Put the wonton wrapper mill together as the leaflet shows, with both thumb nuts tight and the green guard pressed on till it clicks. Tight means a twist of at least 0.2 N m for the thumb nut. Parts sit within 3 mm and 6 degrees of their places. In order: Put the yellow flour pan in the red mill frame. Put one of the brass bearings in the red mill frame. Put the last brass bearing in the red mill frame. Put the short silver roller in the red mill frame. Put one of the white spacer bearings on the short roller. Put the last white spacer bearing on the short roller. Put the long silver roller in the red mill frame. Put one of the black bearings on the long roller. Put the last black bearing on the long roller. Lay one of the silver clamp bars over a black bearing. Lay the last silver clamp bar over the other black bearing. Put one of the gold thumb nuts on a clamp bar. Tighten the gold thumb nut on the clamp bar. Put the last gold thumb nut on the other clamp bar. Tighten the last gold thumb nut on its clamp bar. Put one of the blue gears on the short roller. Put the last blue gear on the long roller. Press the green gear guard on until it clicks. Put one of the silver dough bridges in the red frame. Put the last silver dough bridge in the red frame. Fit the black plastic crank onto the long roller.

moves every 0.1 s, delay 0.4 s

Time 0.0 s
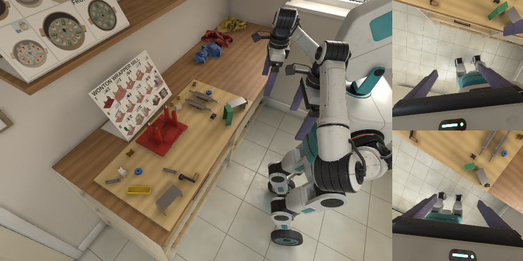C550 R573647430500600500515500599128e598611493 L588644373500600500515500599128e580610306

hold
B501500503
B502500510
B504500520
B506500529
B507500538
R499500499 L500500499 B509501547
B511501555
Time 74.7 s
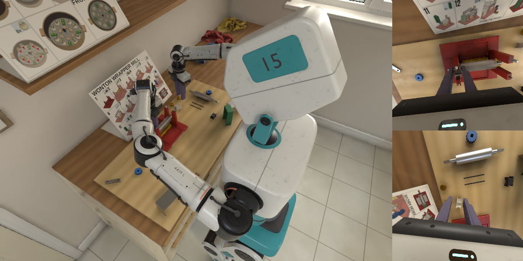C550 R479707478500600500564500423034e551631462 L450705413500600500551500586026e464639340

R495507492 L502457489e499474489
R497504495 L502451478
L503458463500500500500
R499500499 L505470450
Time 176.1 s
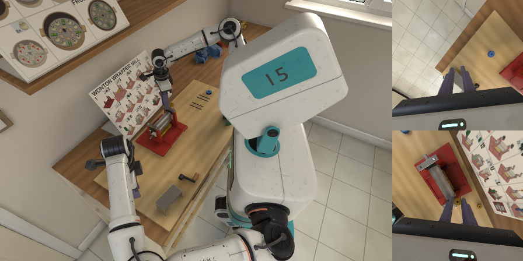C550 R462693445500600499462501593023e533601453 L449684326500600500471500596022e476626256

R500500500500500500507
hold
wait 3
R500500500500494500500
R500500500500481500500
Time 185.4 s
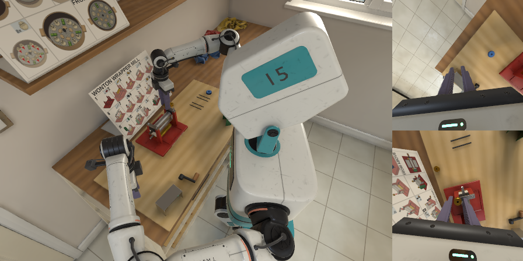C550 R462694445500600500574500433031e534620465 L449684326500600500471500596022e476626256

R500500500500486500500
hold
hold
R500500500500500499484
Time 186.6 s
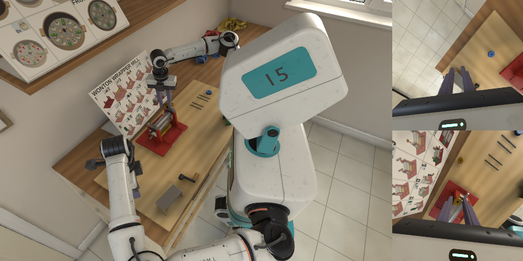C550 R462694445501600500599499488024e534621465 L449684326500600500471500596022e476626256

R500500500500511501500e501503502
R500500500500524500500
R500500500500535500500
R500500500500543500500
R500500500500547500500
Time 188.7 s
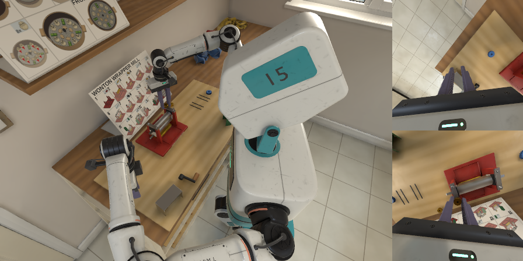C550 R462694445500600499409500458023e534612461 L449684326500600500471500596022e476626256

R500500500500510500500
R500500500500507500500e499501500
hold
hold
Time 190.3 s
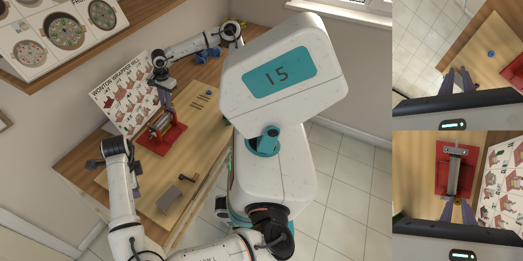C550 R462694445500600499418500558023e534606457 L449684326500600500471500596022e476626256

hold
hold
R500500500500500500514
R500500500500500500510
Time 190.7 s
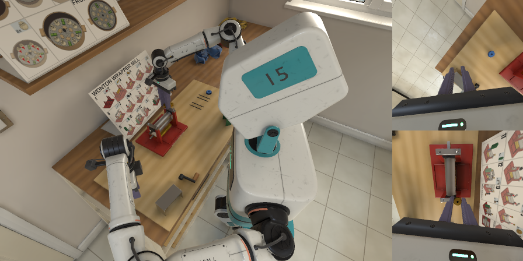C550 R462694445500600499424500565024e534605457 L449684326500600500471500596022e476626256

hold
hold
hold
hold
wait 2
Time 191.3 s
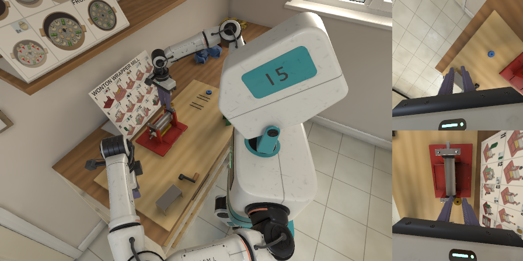C550 R462694445500600499424500565033e534605457 L449684326500600500471500596022e476626256

R500500500500500500466
hold
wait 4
R500500500500505500500
R500500500500513499500
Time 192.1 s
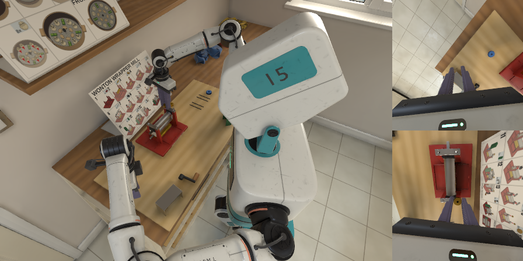C550 R462694445500600499424500565024e534605457 L449684326500600500471500596022e476626256

R500500500500520499500e499497497
R500500500500522500500
R500500500500519500500
R500500500500514500500
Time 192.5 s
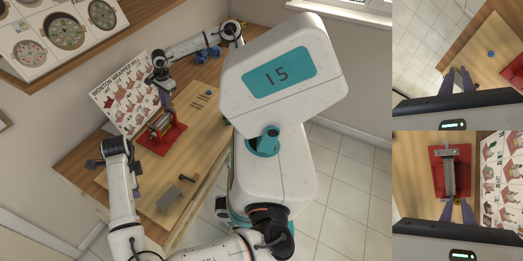C550 R462694445500600499428500569024e534605457 L449684326500600500471500596022e476626256

R500500500500511500500
R500500500500508500500
R500500500500506500500
R500500500500504500500
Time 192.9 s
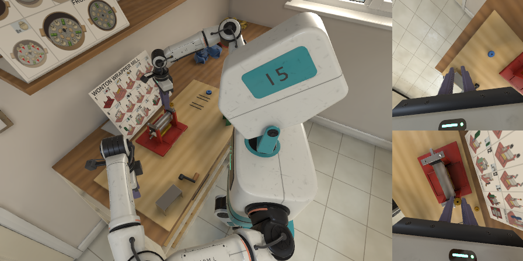C550 R462694445500600499451501587023e533604455 L449684326500600500471500596022e476626256

hold
hold
R500500500500500500514
R500500500500500500512
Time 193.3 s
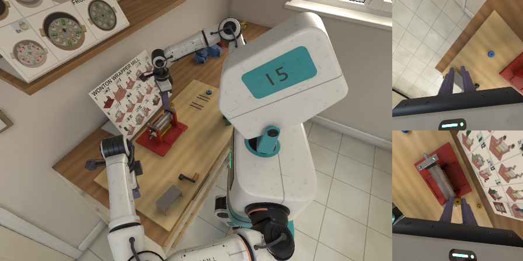C550 R462694445500600500463500593022e533602454 L449684326500600500471500596022e476626256

hold
hold
hold
hold
hold
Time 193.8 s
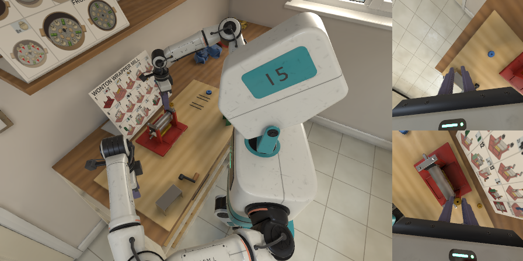C550 R462694445500600500463500593036e533602454 L449684326500600500471500596022e476626256

hold
R500493500
R502486501500498500500
R510488508500489500500
R519495515500480500500e522509516
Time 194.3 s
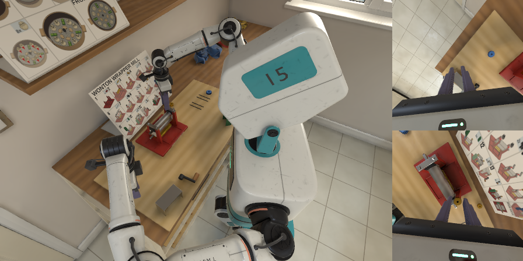C550 R462694445500600500463500593034e533602454 L449684326500600500471500596022e476626256

R519503516500473500500e521514519
R515507514500468500505e515516516
R510509513500466499500e511515513
R507510513501466500500e507515511
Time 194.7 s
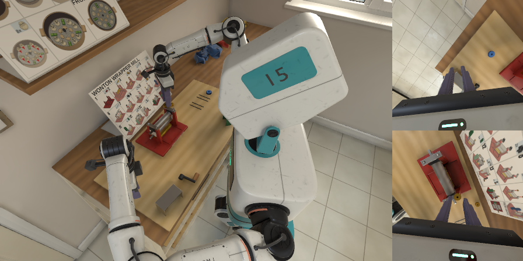C550 R466689449500600500448500585034e539603457 L449684326500600500471500596022e476626256

R504511513501466500500e505514510
R502511512500465500500
R500510511500465500500
R499510511500466500500
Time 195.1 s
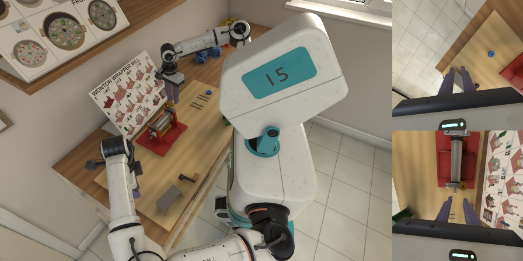C550 R471692454500600499416500555034e544609462 L449684326500600500471500596022e476626256

R498510512500466500500
R497509512501466500500
R496509511501466500500
R496510511500466500500
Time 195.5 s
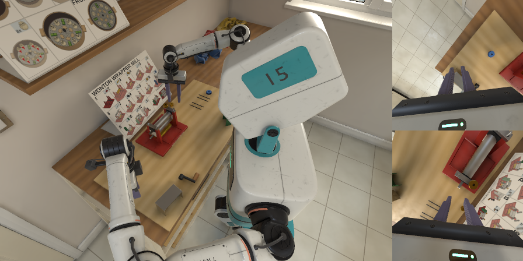C550 R472698460500600499400500498039e545616467 L449684326500600500471500596022e476626256

R495509512500465501500
R495509512500465501500e497511504
R495510512500466500500e495511503
R495511513500466500500
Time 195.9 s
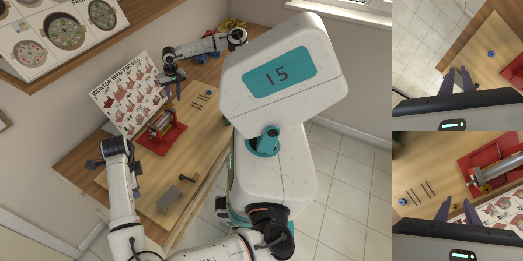C550 R470702465501600500415501447039e543619468 L449684326500600500471500596022e476626256

R494512514500466500500
R493512515500467500500
R493513514500470501500
R494514513500475501500
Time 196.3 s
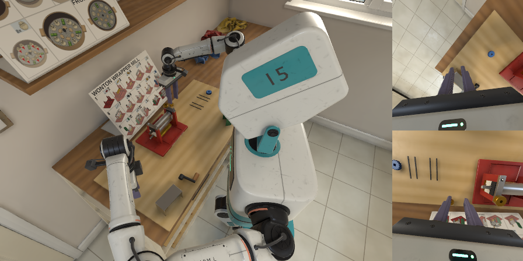C550 R468707471501600500454500411039e541623469 L449684326500600500471500596022e476626256

R495514511500486500500
R496513508500495500500
R498510505
R499506503
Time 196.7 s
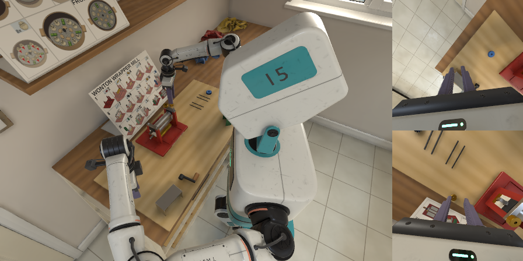C550 R465712477500600500497500400039e537626469 L449684326500600500471500596022e476626256

hold
hold
hold
hold
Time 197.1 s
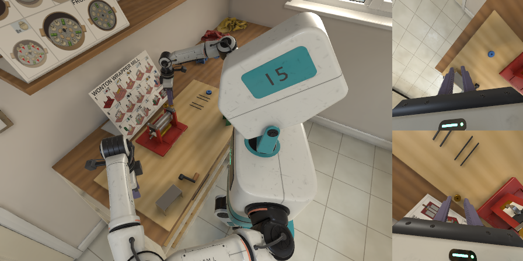C550 R464717479501600499502499400039e535628468 L449684326500600500471500596022e476626256

hold
R501504499
R501508499501500501500
R501511500
R500511500500500500500
R500510500
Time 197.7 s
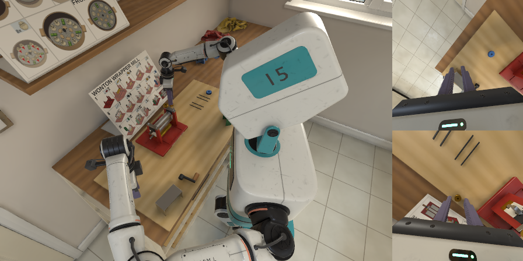C550 R464717479500600500502500400039e535628468 L449684326500600500471500596022e476626256

R499507500
R500505500
R501503500
hold
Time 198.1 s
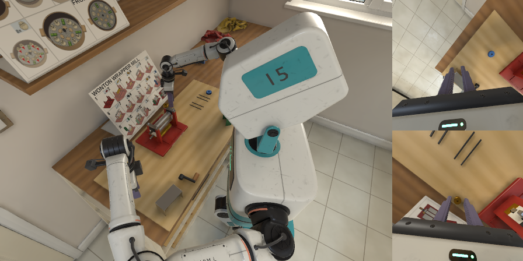C550 R464722479500600500502500400039e534629469 L449684326500600500471500596022e476626256

hold
R499500500500500500476
hold
hold
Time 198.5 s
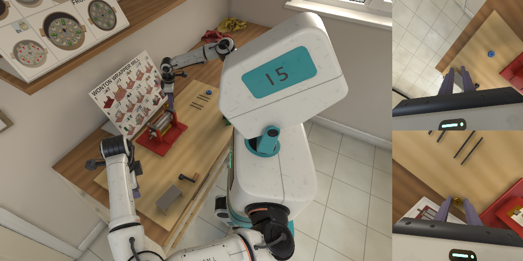C550 R465724479500600500502500400039e534630469 L449684326500600500471500596022e476626256

hold
hold
hold
R501491500 L498500505501496501528
R503481498500499500500 L495500510503491502500
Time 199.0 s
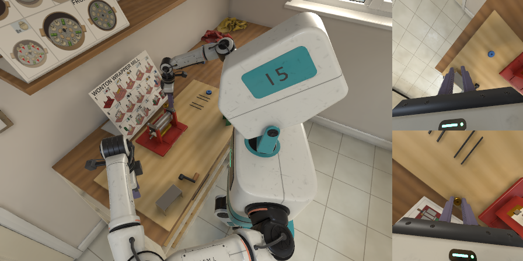C550 R464724479500600500502500400024e534630469 L449684326500600500471500596022e476626256

R513469490500496500500e524495506 L492503516506484503500
R523461481500490500500 L489508521509477504500
R525460476500479500500 L489511522511473505500
R521464473500469499500 L489512521512471504500
R514469471500465498500 L489512519514470503500
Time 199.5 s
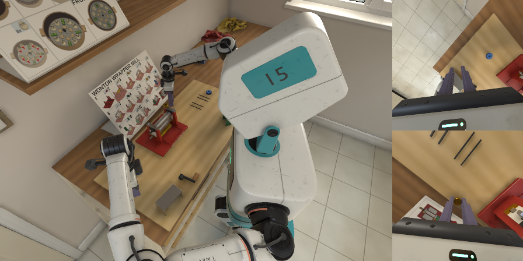C550 R466718478500600500503500400024e539628470 L447684329497600503461496592041e475626257

R507473472500464498500 L489511518515470502500
R502476473500464498500 L490511518516471501500
R498479473499464499500e493491496 L491511517517471500500
R494481474499464499500e490491495 L492512516518471498500e501509491
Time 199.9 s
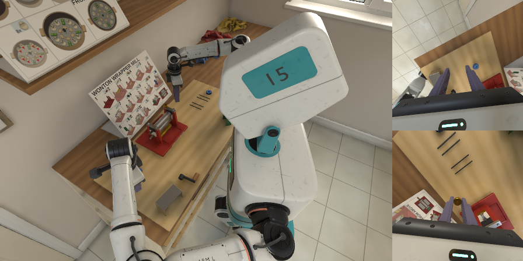C550 R475701468498600501539502408024e551627472 L442689339487598517428479566050e475629256

R492483475500465499500 L492512516518472497500
R490485475500465500500 L492513515519473496500
R488486475499464500500 L492515514520474495500
R485487475499464500500 L492516514520475494500
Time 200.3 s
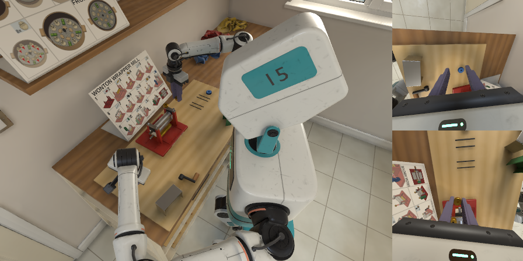C550 R475691455500600500582500442024e548623470 L438694346475592532408468521050e475634252

R483489476500465500500 L492517513520476493500
R483491476500465500500 L494517511518480494500
R481492476499465500500 L496516508515485495500
R479493475499464500500e476496488 L498513505511489496500
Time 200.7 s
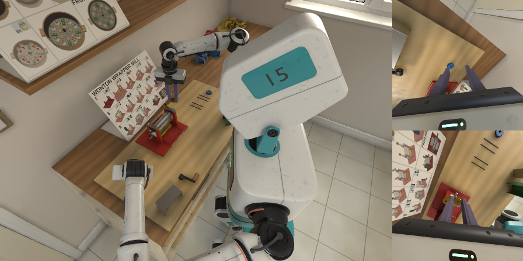C550 R470684444500600500600500494024e541616466 L434700353466582545407476473050e475642249

R477495475500464501500 L499510503507493497500
R475498474500465501500 L499507501504496499500
R473501473500465500500 L499504500503498500500
R473507474500468500500
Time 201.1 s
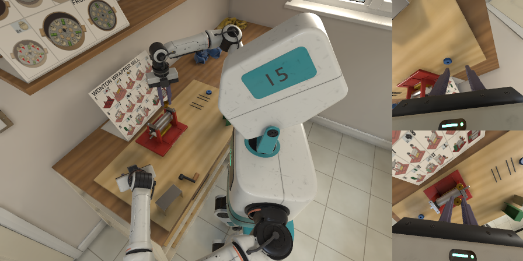C550 R462680433501600500588500547024e530612460 L432707357459573554417495444050e475652247

R475513477500473501500 L500501500
R484516486499481501500
R493516494500489501500
R497512498500495501500
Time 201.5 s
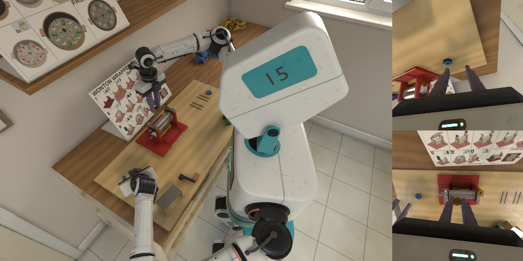C550 R451680421501600500551499586024e517611451 L431710358457570556420500440050e476655247

R500508500
R500506500
R500504500
R500502501e499505502
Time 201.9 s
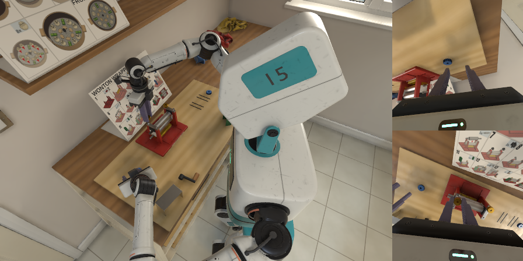C550 R445687416500600500528500596024e512614448 L431710358457570556420500440050e476655247

hold
R500500500
hold
hold
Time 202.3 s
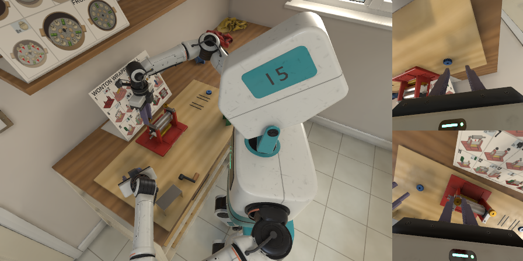C550 R445689416500600500527500596024e512615449 L431710358457570556420500440050e476655247

R500502500
R499504500
R499504500
R499504500
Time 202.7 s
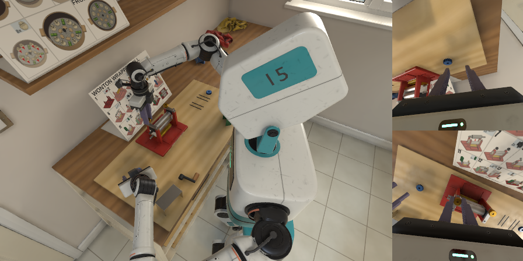C550 R445689416500600500527500596024e512616449 L431710358457570556420500440050e476655247

R500504500
R501504500
R500504500
R500503500
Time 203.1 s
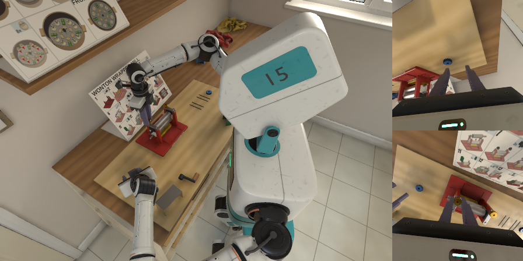C550 R444691416500600500528500596024e511616449 L431710358457570556420500440050e476655247

hold
hold
R500501500499514500500
R500501500499530500500
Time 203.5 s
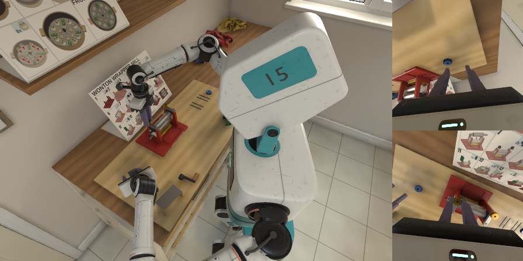C550 R444692416500600500528500596024e511617449 L431710358457570556420500440050e476655247

R500501500500541500500
R500501500500547499500
R500501500500550499500e500495496
R500501500500551500500
R500501500500551500500
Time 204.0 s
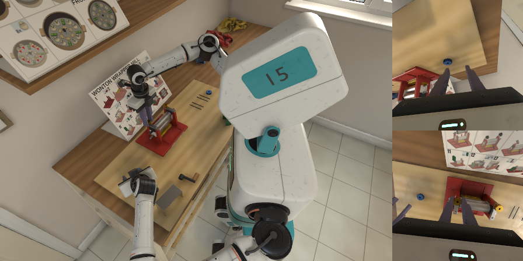C550 R444692416500600500555500583024e512616449 L431710358457570556420500440050e476655247

R500501499500551500500
R500501499500551500500e500499499
R500501499500551500500
R500501499500551500500e499501501
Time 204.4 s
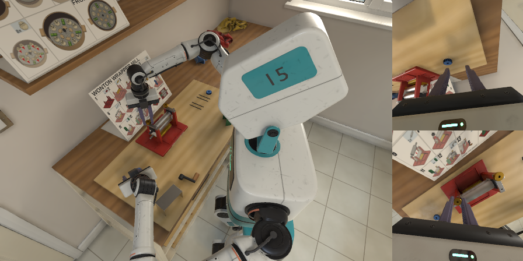C550 R444692416500600500599500511024e512611446 L431710358457570556420500440050e476655247

R500501500500550500500e499503502
R500501500499551500500e500503502
R499501500500551500500e500502501
R499501500500551500500
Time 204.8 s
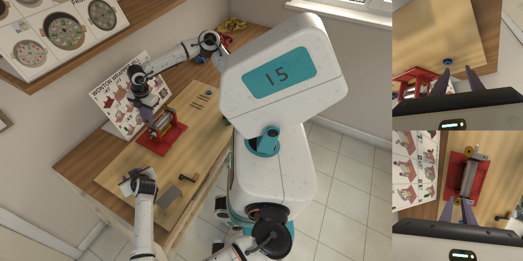C550 R444693416500600500578500438024e512610445 L431710358457570556420500440050e476655247

R499502500500551500500e500501501
R499502500500551500500
R499502500499551500500e500502502
R499502500500551500500e500502502
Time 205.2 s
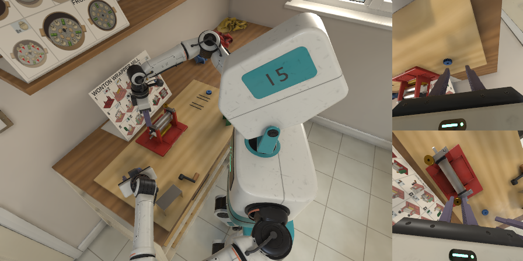C550 R445693416500600500511500401024e512610445 L431710358457570556420500440050e476655247

R499502500500551500500e500502501
R499502500500551500500e500501500
R500502500500551500500e500499499
R500502500500551500500e500501501
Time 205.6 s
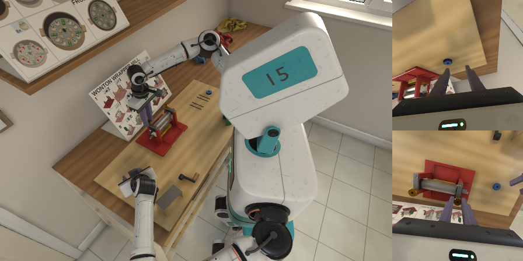C550 R444693416500600500437500422024e512610445 L431710358457570556420500440050e476655247

R500502500500551500500e499502501
R500502500500551500500e499502501
R500502500500549500500
R500502500500543500500e500496497
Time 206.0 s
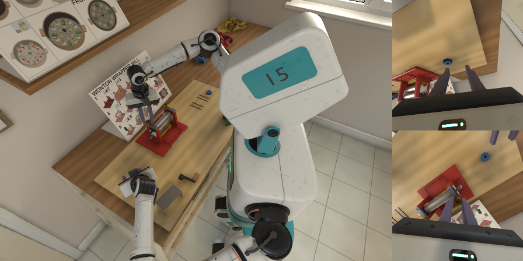C550 R444693416500600500402500480024e512610445 L431710358457570556420500440050e476655247

R500502500500534499500
R500502500500520500500
hold
hold
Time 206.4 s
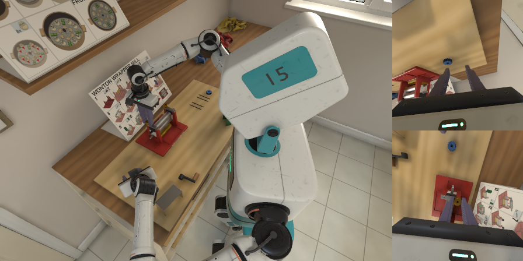C550 R444693416500600500419500559024e512609445 L431710358457570556420500440050e476655247

hold
R500500500500500500500
hold
hold
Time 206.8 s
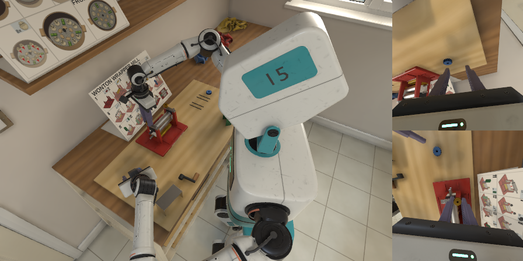C550 R444693416500600500431500573024e512608444 L431710358457570556420500440050e476655247

hold
R500500500500500500515
R500500500500500500507
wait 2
R500500500500494500500
R500501500500480500500
R500502500500467500500
R500501500500457500500e498510506
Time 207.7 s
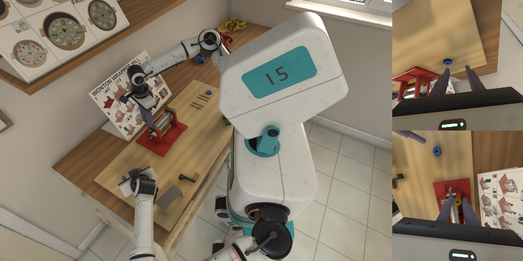C550 R444693416500600500431500573031e512608444 L431710358457570556420500440050e476655247

R500500500500451500500
R499500500500449500500
R500500500500448500500e498510506
R500500500500448500500
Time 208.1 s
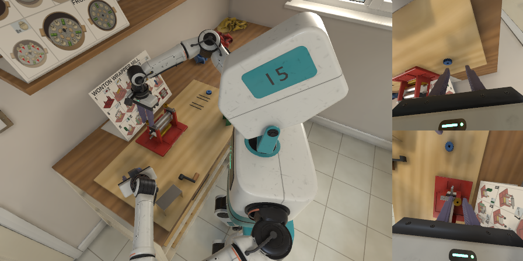C550 R444693416500600500410500543031e512610445 L431710358457570556420500440050e476655247

R500500500500449500500
R499499499500449500500e499508504
R500500499500448500500
R500501500500448500500
